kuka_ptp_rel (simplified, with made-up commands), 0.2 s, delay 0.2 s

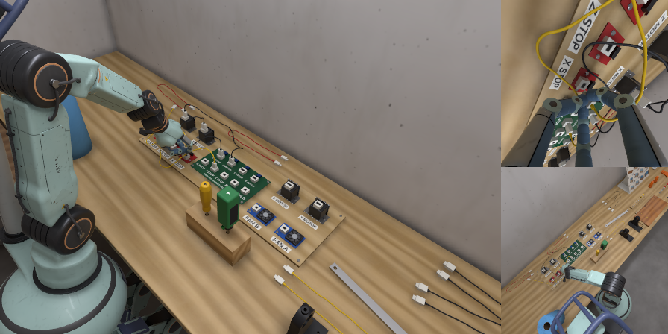R joints -18 -5 131 -37 22 49, 403 87 920, 45 -4 -89, 89 2 45, 3, tips 0 -2 144, 13 4 145, -12 4 145. Torso joints 153. Base. Camera -105 -660 1679, 55 48 -69, 68 -73 4

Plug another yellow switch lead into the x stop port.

PTP_REL {A1 -0.03, A2 0.02, A3 -0.02, A4 -0.03, A5 0.02, A6 0.05}
GRIP(1.2)
